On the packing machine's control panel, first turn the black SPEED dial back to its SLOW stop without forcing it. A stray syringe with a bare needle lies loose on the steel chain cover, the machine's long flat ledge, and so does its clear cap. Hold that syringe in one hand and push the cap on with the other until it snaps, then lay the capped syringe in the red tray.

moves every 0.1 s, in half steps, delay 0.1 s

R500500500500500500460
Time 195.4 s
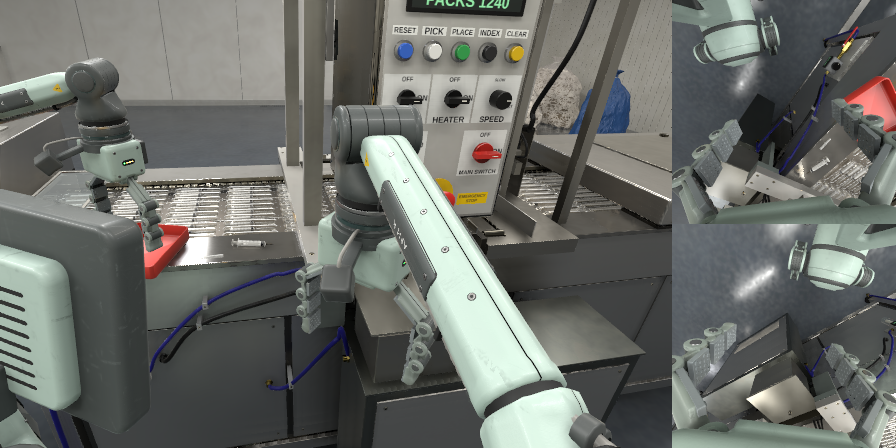C527 R505584332500600500416500554116e520548252 L414584391500600500416500554116e335549375

R504498504500504504460
R508494508502510510460
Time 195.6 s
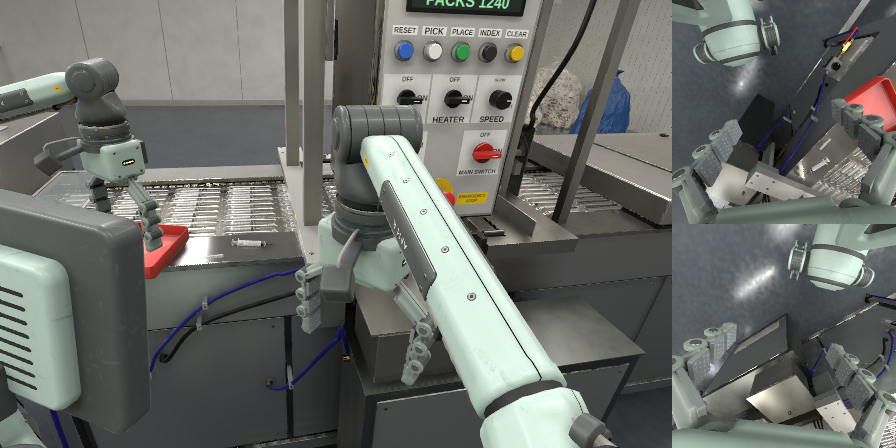C527 R505584332500600500416500555116e520548252 L414584391500600500416500554116e335549375

R514488514504516516500
R518484520506520522500 L500500500500500500460
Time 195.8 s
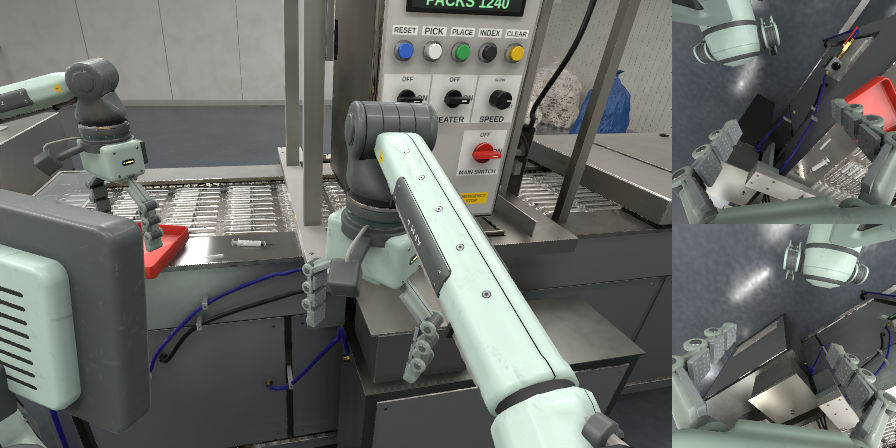C527 R506583334495600501419495559115e521548253 L414584391500600500416500554116e335549375

R520482522506524526460 L504502506500496500460
R522480524506524526460 L508506518500490500460
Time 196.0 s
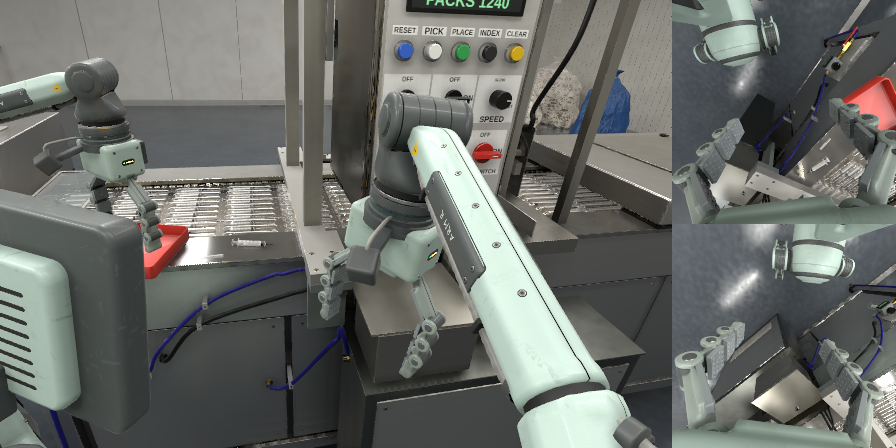C527 R508581336486599504425486565095e522549253 L414584391500600500416500554107e335549375

R522480526506526526460 L514510532500482498460
R522478528506526526473 L518516544500474498460
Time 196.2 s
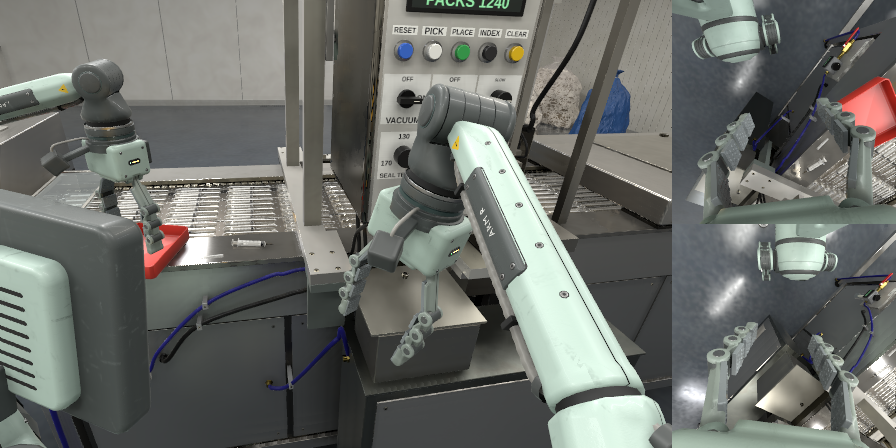C527 R510579339476597508434478572066e524551254 L416585394500600500413500550080e336549375

R524478528506526524500 L522518550500468498460
R526478528506526524500 L526520556498466496469
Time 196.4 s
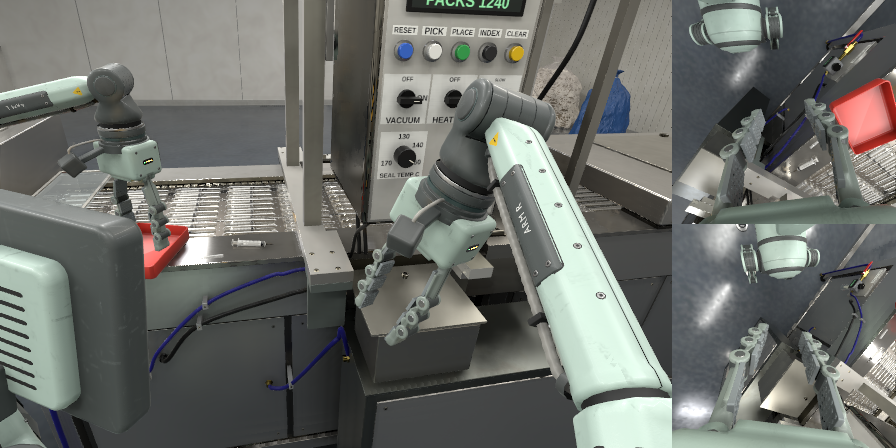C527 R513576342468594513444470577046e525552255 L418587399501600500408501540051e338549376

R526476528506526526500 L526520560500466496500
R526474530506526526500 L526520560500464498500
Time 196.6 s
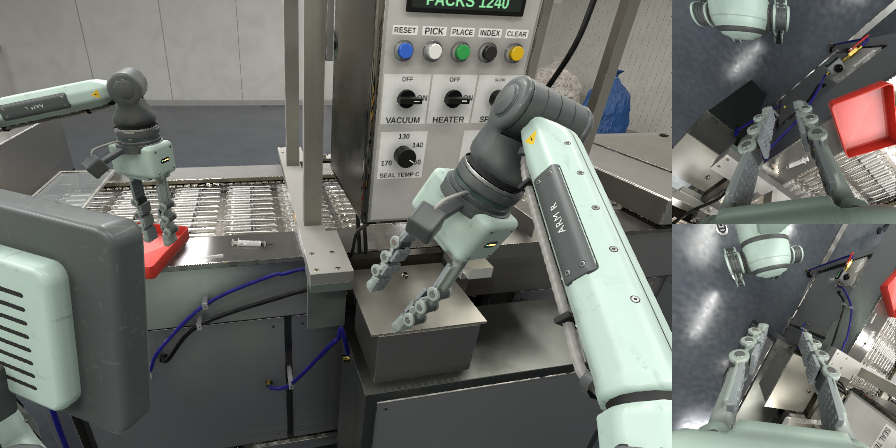C527 R516574345460590519456463582046e527553256 L421589405502600499404503527027e341548378

R528474532506526526500 L526518558500464498500e526510532
R528474532506526526500 L526520558500466496500e524514534
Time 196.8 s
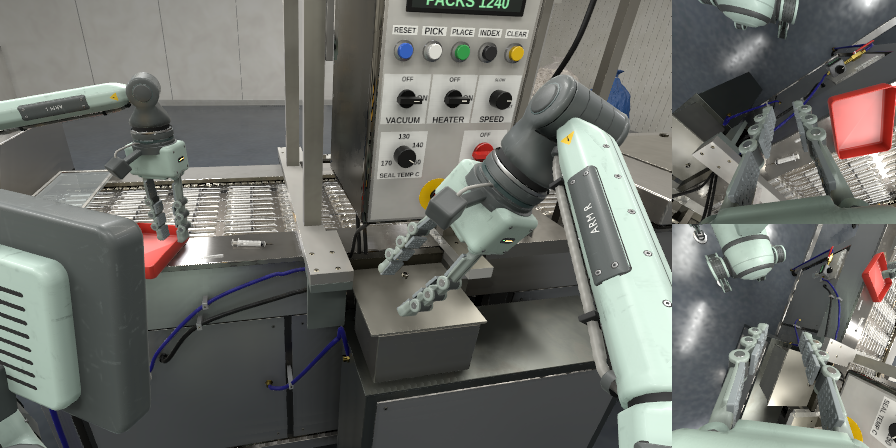C527 R519571348454585525468457585046e528554257 L424591412503600499401503513027e344547379

R528472534506526526500 L526522560500466496500e526514532
R530472532504526526500 L526520558502464496500e528516534
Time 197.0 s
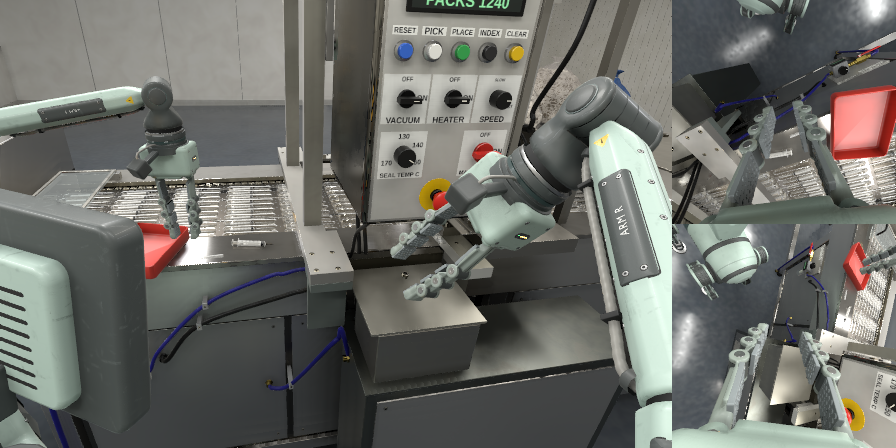C527 R522568352448579532482453586046e529555259 L427594419504600499400504500027e347549384

R530472534506526526500 L528520560502464496500e528518534
R530472536506524526500 L526520560500464496500e530520534
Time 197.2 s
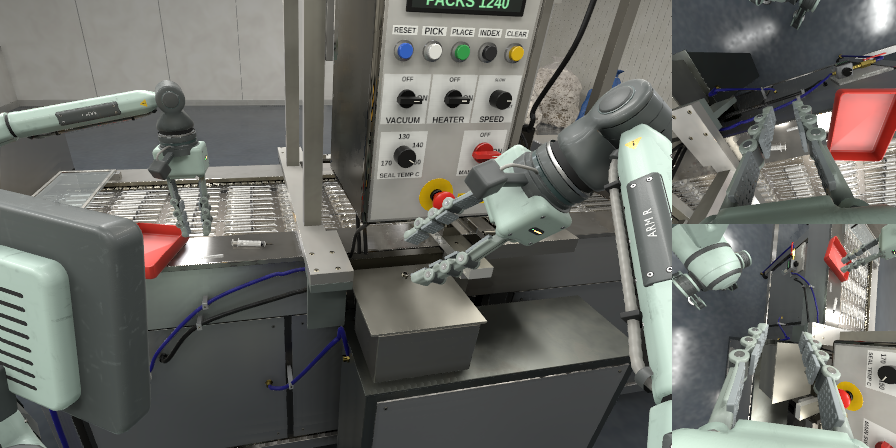C527 R526565356444573539495450587046e530555260 L430596425506600500401506486027e351551388

R532470534506524526500 L526520558500464496500e530522536
R532470534506526526500 L526520558500466496500e530522534
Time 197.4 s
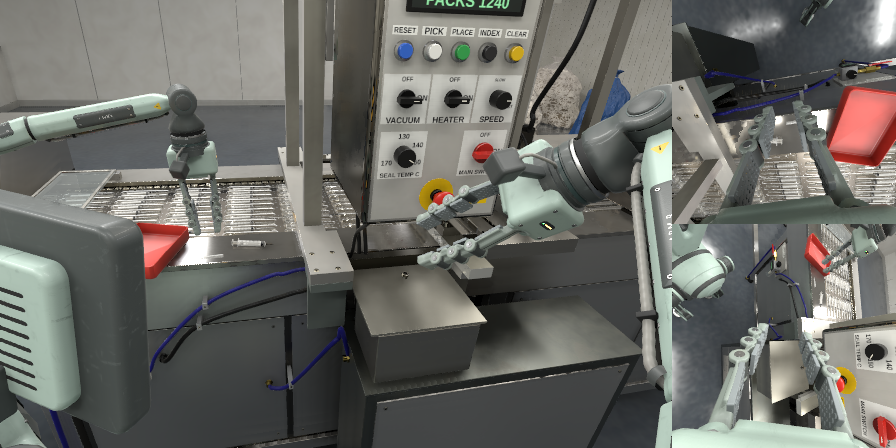C527 R529561360440566546509449585046e531556262 L433598432507600501404507472027e354553391

R532470534506526526500 L526520560500466496500e534518528
R534470536506526526500 L526520560500464498500e536522528
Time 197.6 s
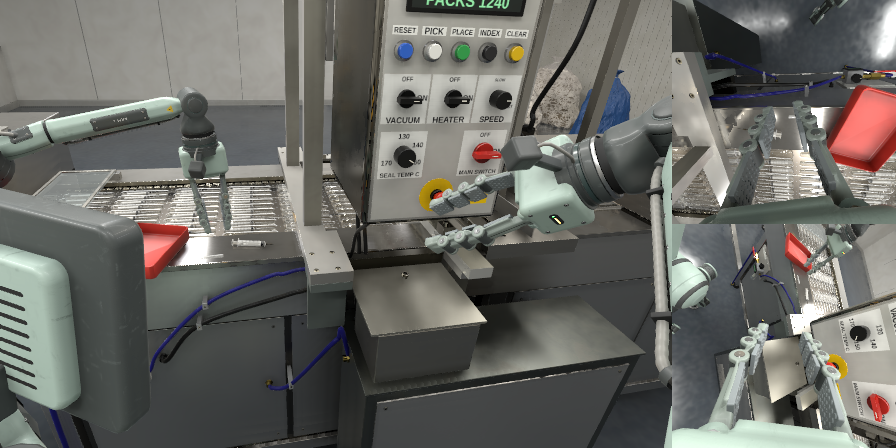C527 R533558363439559553522448583046e532557263 L436600439508600501409508459027e358555395

R534472536506526528500 L526520560502464498500e538522526
R532472536508524528500 L526520560502464496500e538520522
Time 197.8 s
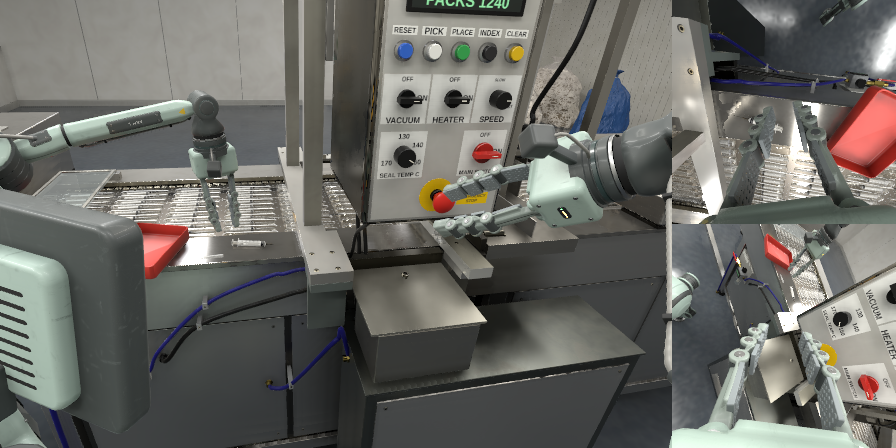C527 R537554367439551560536450579046e533558264 L439603445508600502416508447027e362558399

R534472534508524526500 L526518556500466496500e538532530
R534470534506526526500 L526518556500466496500e534552542
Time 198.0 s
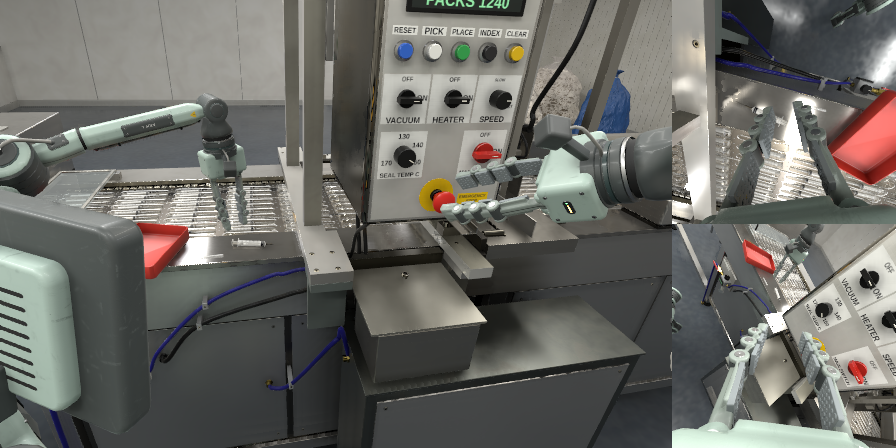C527 R540551371440543567548452574046e534559265 L442605452509600503424509436027e367560401

R534472534506526528500 L522520550500464496500e530564544
R534474534506524528500 L518518542502464498500e526568540
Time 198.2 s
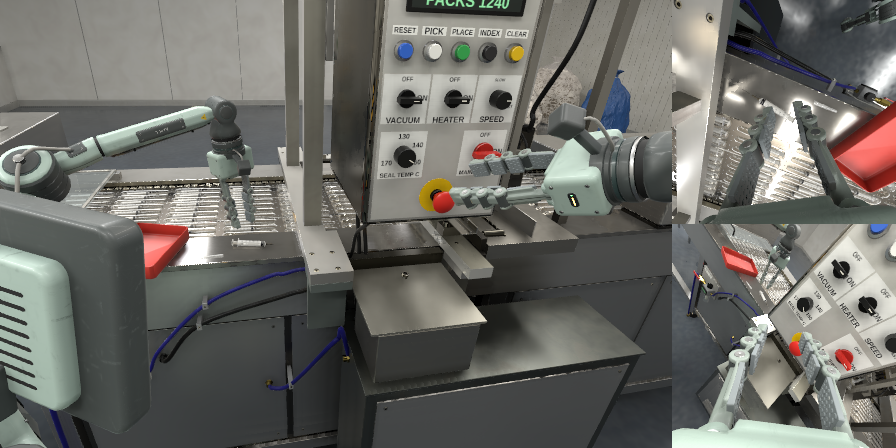C527 R544548375443535574560456567046e535560265 L445607458510599504433509426027e371566406

R536474532506524528500 L512514532502464498500e520558532
R534472532506526526500 L506514522500464496500e510536518
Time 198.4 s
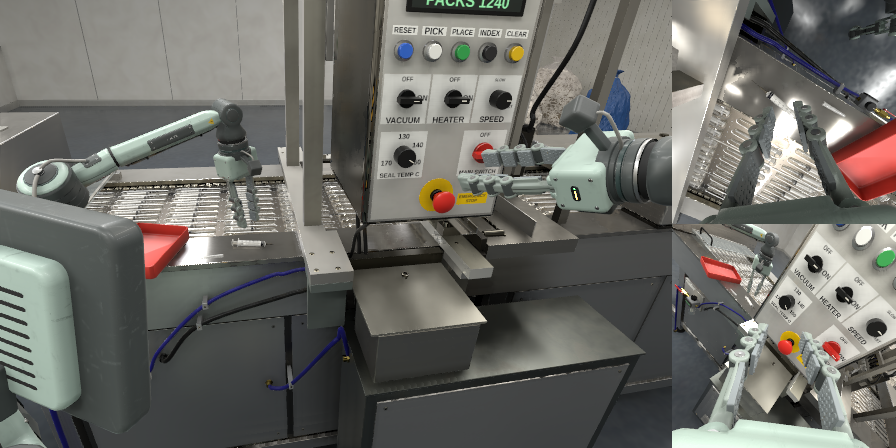C527 R548545379446528580570462560046e535560266 L447609462510599506445510417027e375573410

R534472532506526526500 L502512514500466496500e500514506
R534470532506526526500 L502508508500466496500e496496498
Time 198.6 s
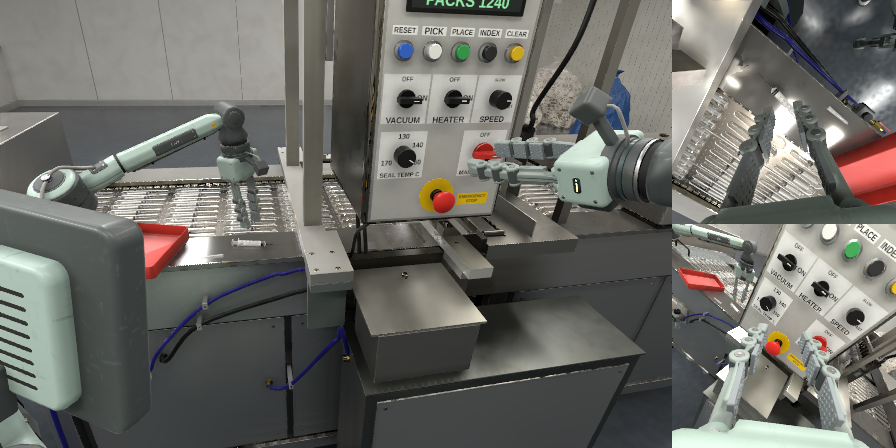C527 R552542383452521585579469552046e536561266 L447610465510599506457510410027e376578412

R536470532504526528500 L502508506500464496500e494486494
R534470532504526528500 L500510506500464498500e496486494
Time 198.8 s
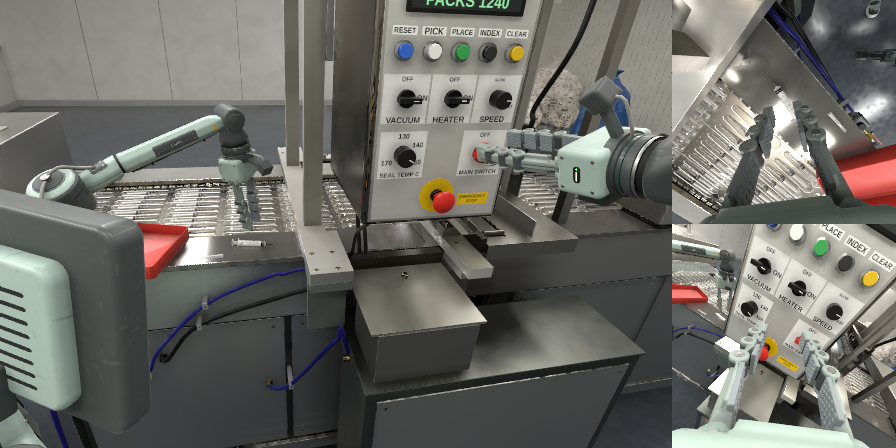C527 R556539386459514590587477544046e536561266 L447611465511599508470511405027e376577412

R534470532506524526500 L500508506500466498500
R534470528508524524500 L500508504500468496500
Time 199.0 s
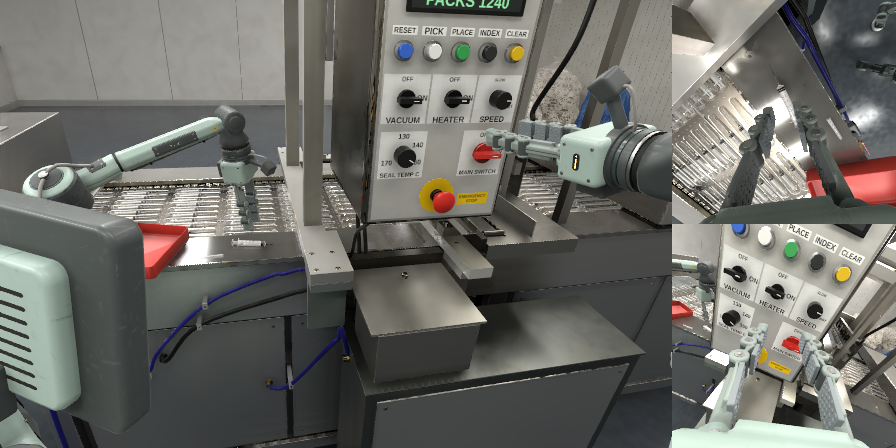C527 R560535390466509594593486535046e535560267 L447612466510599509483511402027e375576412

R530474524506520522500 L500508504498474498500
R520478520504514518500 L500504502498480498500
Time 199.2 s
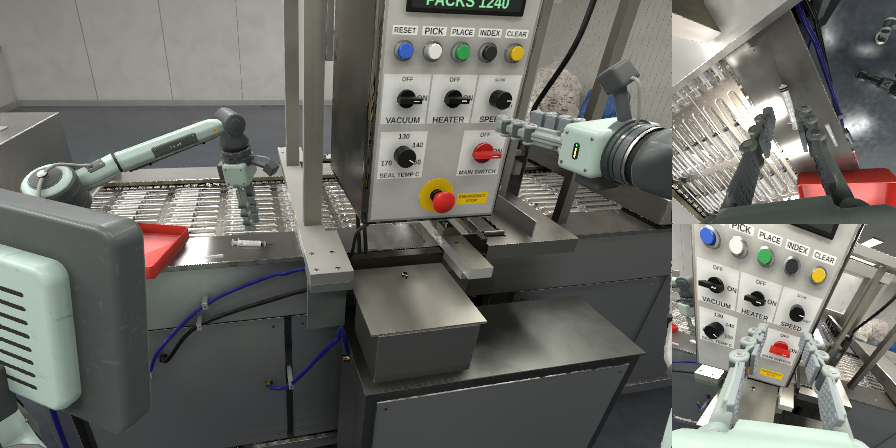C527 R564532393474504596596494526046e535559267 L447613467510599510495511401027e375575412

R514488512504510512500 L500502502500488498500
R506496504
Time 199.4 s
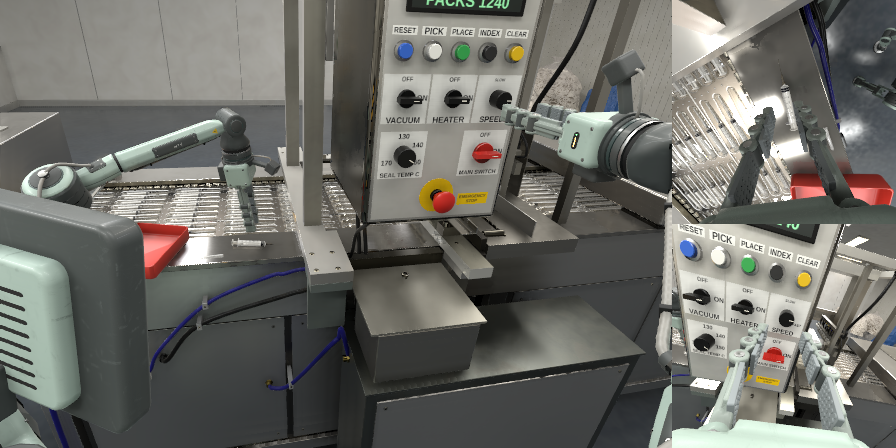C527 R566530395478501598598499522046e534558269 L447614467510599510502510401027e375575411

L500500500500498500500
R500500500
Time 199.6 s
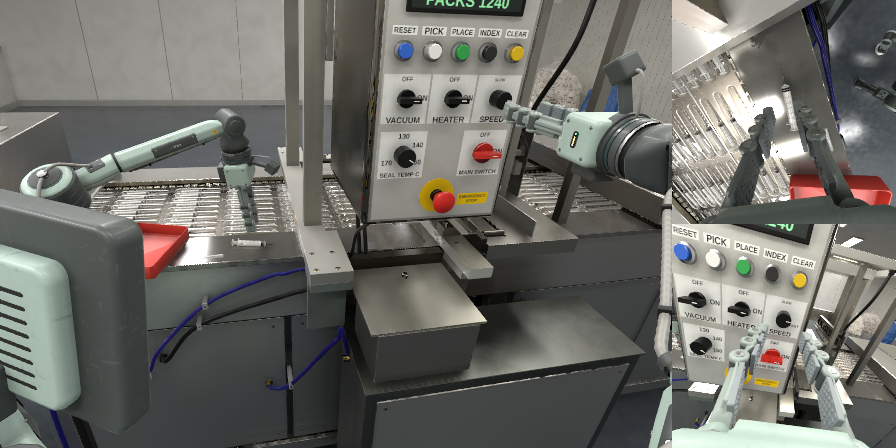C527 R566530395479500598598500521046e534558269 L447614467510599511503510401027e375575411

hold
R496498512
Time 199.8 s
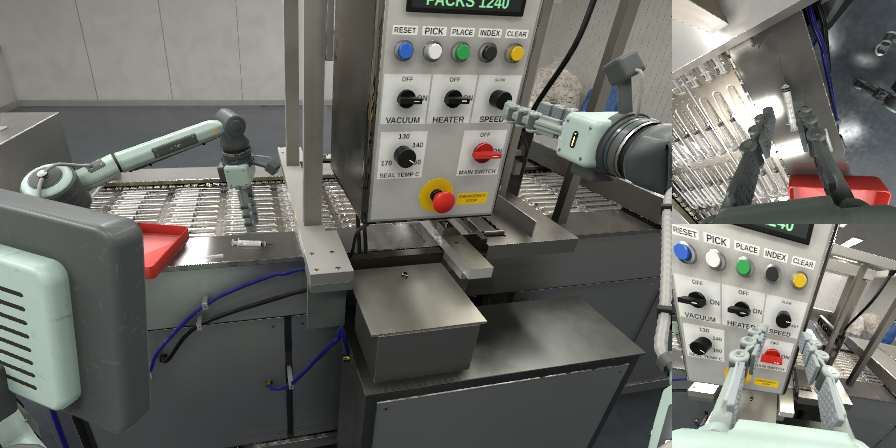C527 R566530395479500598598500521046e534558269 L447614467510599511504510401027e375575411

R490496534
R486496548
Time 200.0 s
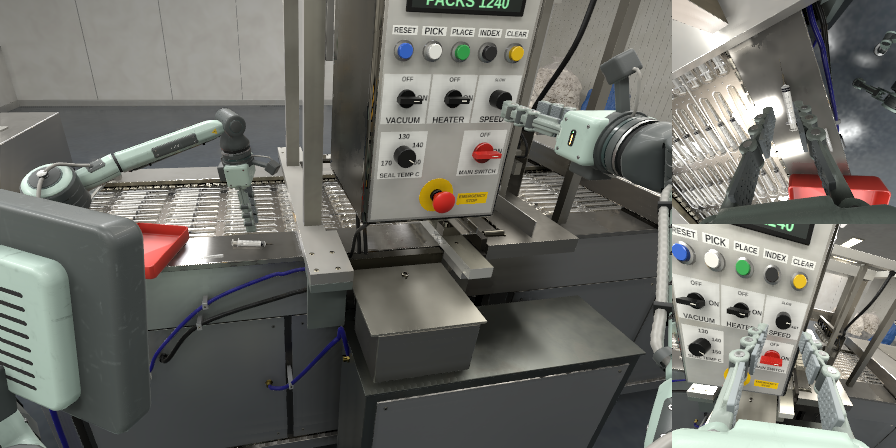C527 R566529397479500598598500521046e534558269 L447614467510599511503510401027e375575411

R486494548
R490496538
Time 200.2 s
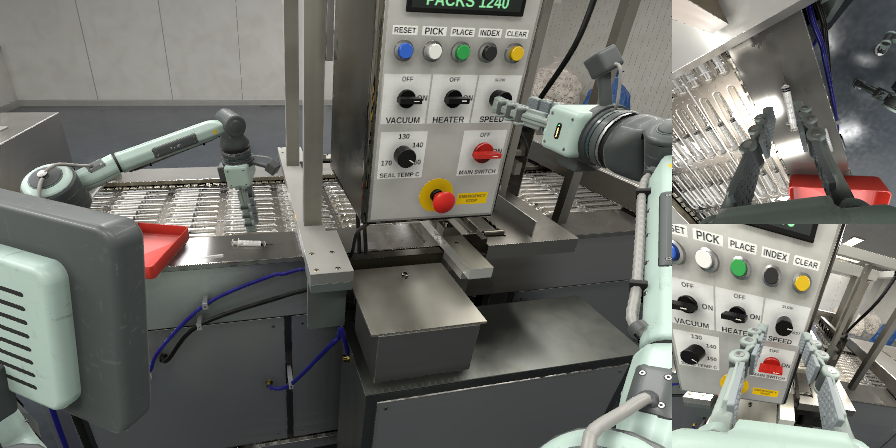C527 R564529403479500598598500521046e534557274 L447614467510599511503510401027e375575411

R494498528
R494498522
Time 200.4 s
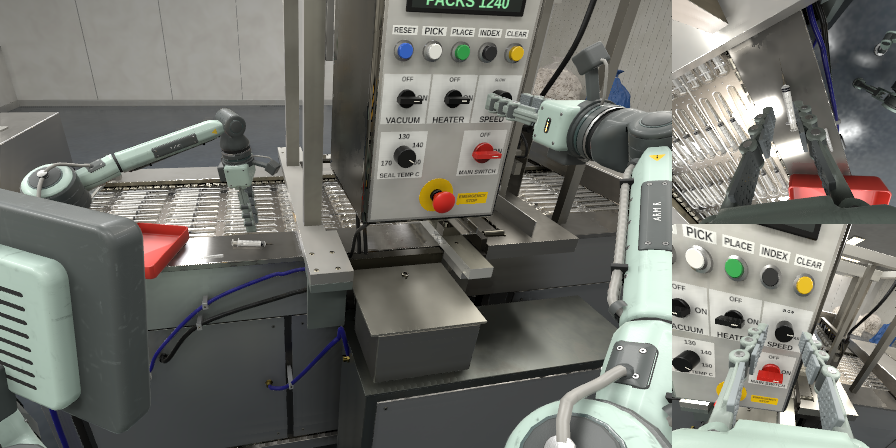C527 R563529407479500598598500521046e533557278 L447614467510599511503510401027e375575411

R496500520
R496500516
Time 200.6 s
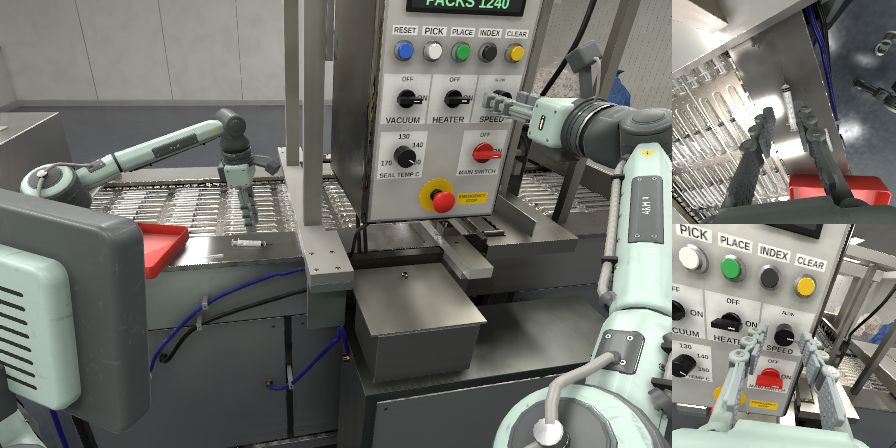C527 R562528409479500598598500521046e533557281 L447614467510599511503510401027e375575411

hold
hold
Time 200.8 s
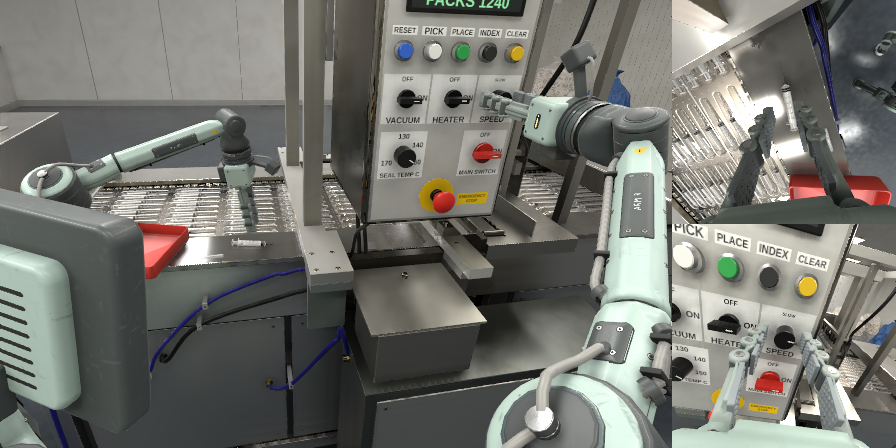C527 R562528411479500598598500521046e532556282 L447614467510599511503510401027e375575411

R500500498500500500480
hold
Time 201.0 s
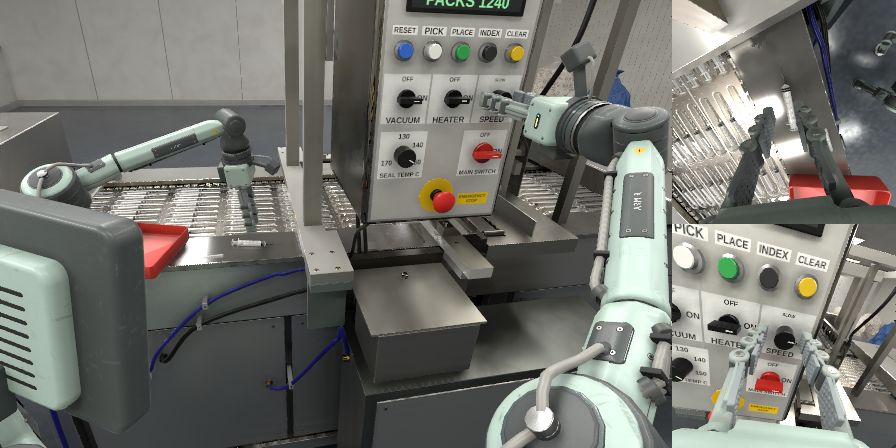C527 R562528411479500598598500521046e532556282 L447614467510599511503510401027e375575411

hold
hold
hold
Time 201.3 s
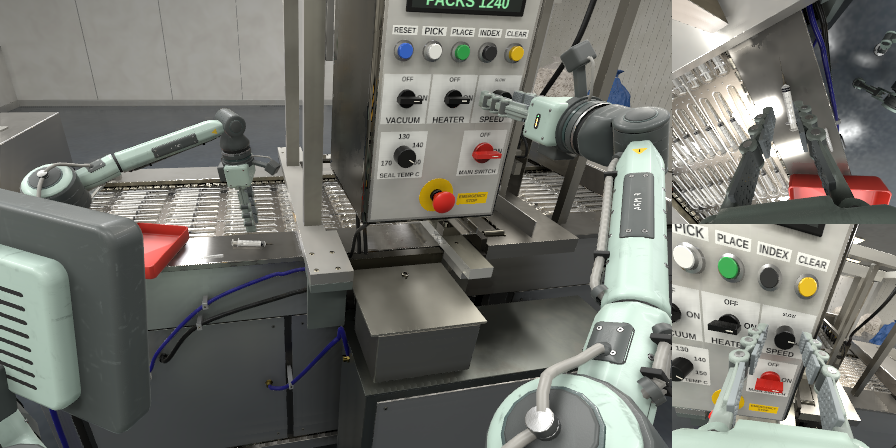C527 R562528411479500598598500521044e532556282 L447614467510599511503510401027e375575411

hold
hold
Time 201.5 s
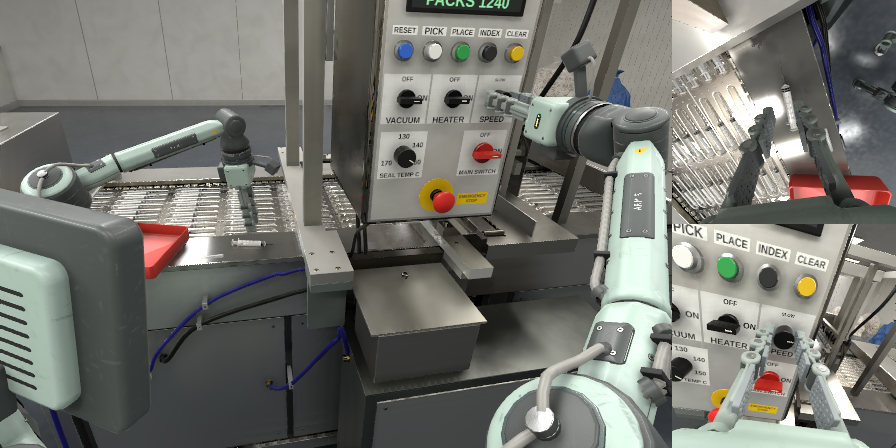C527 R563528411479500598598500521028e532556282 L447614467510599510503510401027e375575411

R498500500
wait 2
R498500500508500460500
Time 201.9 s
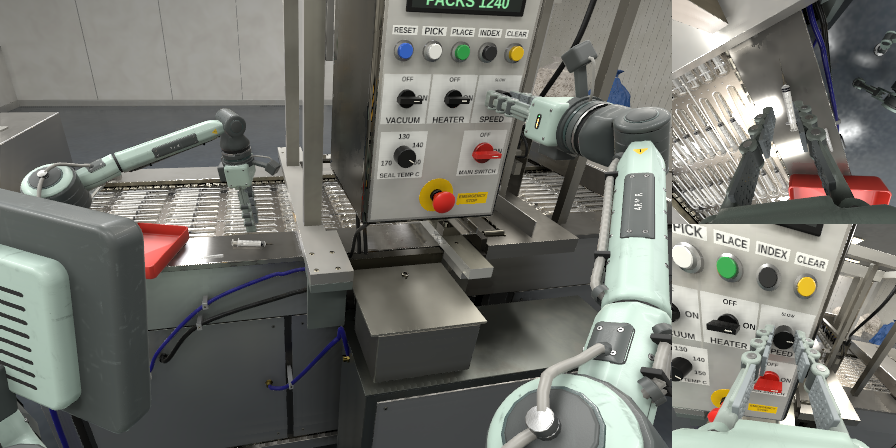C527 R563528411479500598598500521028e532557282 L447614467510599511503510401027e375575411

R498500500516500418500
R498500500520500406500
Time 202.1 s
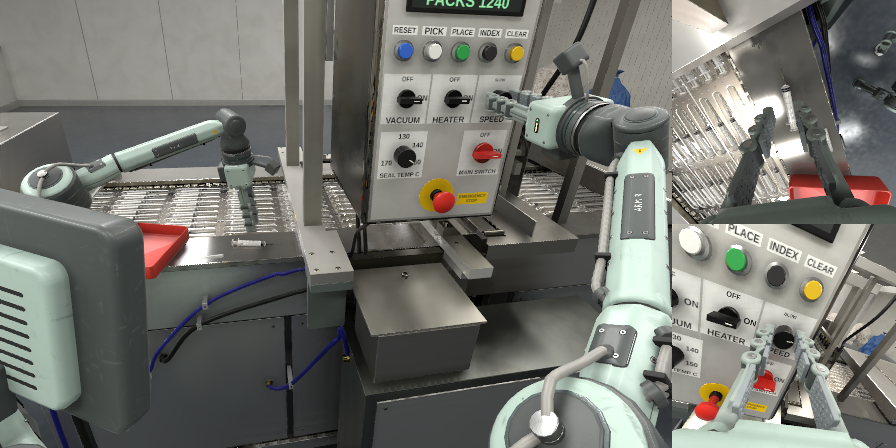C527 R562528411480500598596478520028e533557282 L447614467510599511503510401027e375575411

R500500500520500406500
R500500500520500406500
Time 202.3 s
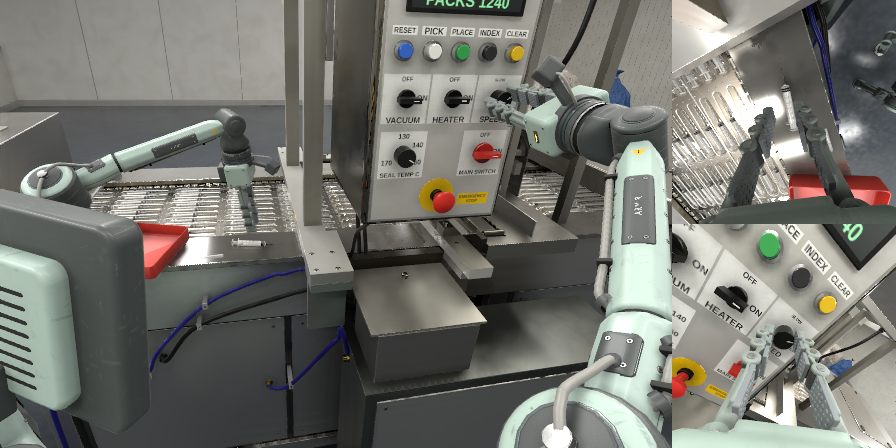C527 R562528410480500598581444517028e534559282 L447614467510599511503510401027e375575411

R500500500522500406500
R502498500522498406500
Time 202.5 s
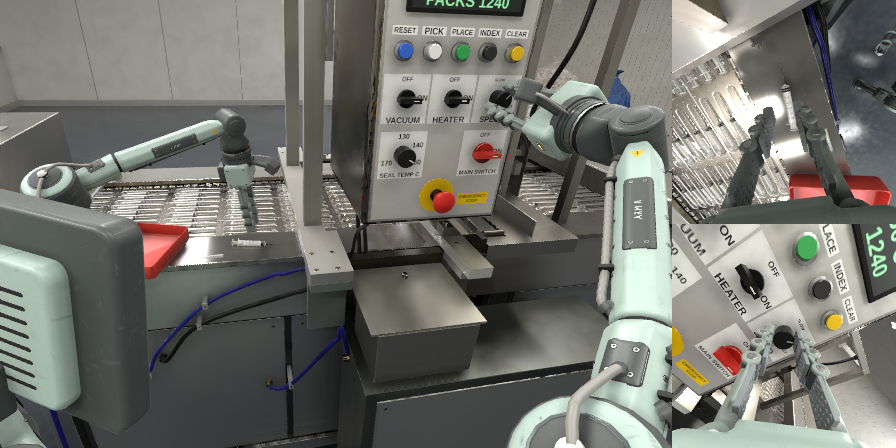C527 R562529410480500598556418512028e536560282 L447614467510599511503510401027e375575411

R502498500520500410500
R502498500514500434500
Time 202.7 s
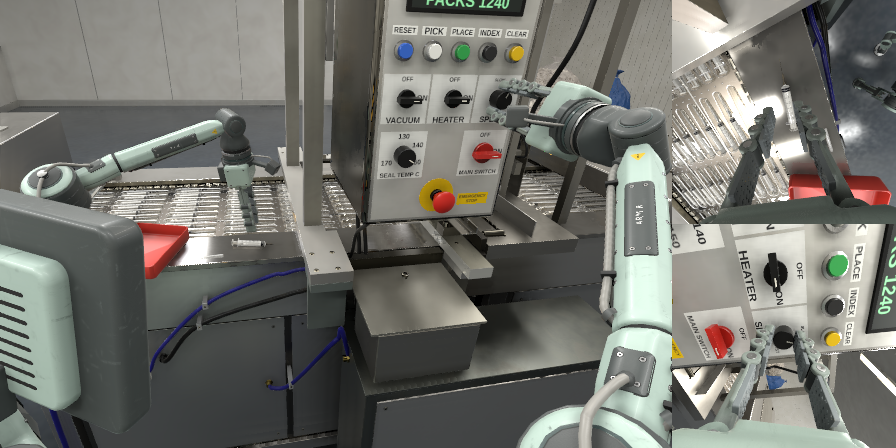C527 R562529410479500598524403505028e537562282 L447614467510599511503510401027e375575411

R502496500508500462500
R502496500506500484500
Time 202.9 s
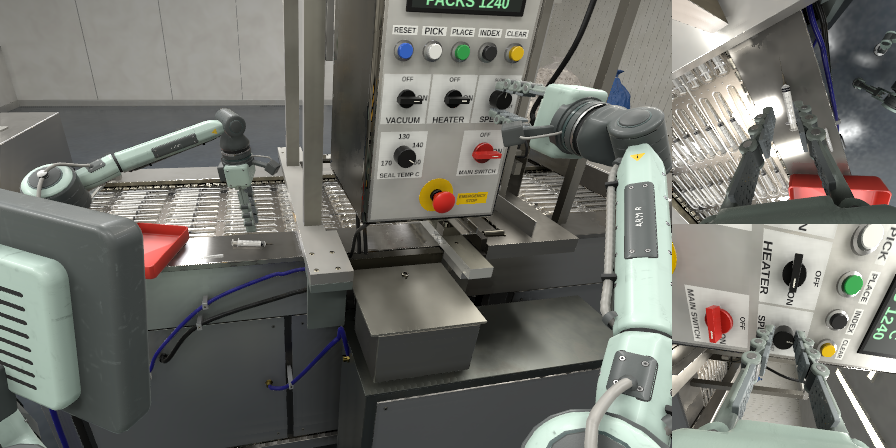C527 R562529410479501598502400501028e538564282 L447614467510599511503510401027e375575411

hold
R502496500502502500497
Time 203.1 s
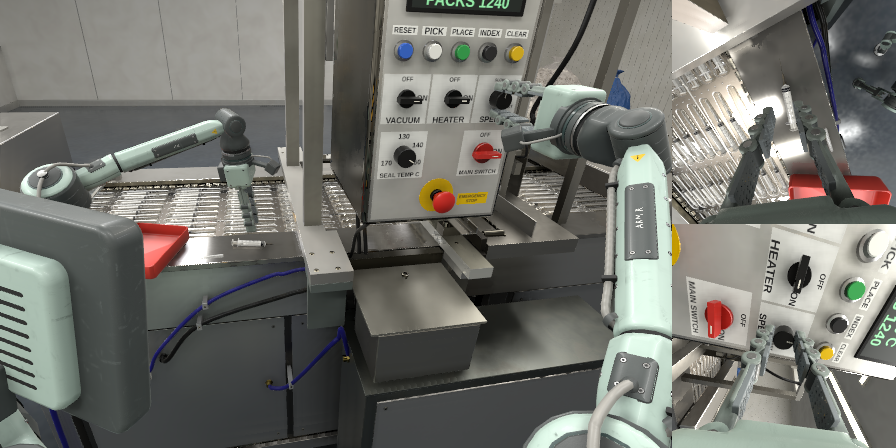C527 R562529410479500598498400500028e538564282 L447614467510599511503510401027e375575411

hold
hold
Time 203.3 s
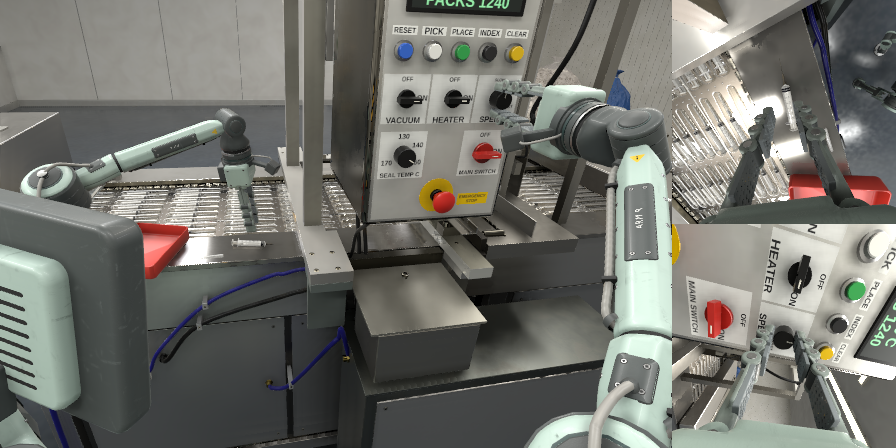C527 R562529410479500598498400500028e538564282 L447614467510599511503510401027e375575411

hold
hold
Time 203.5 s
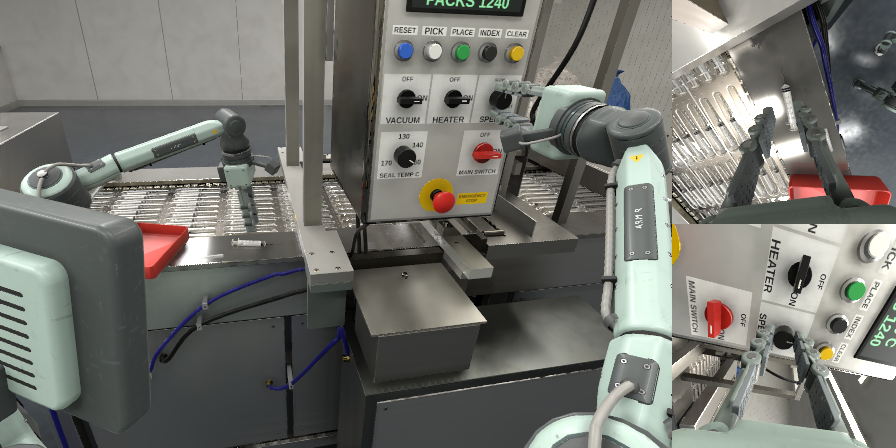C527 R562529410479500598498400500028e538564282 L447614467510599511503510401027e375575411

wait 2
R502496500500500500518 L508524498
L518544498
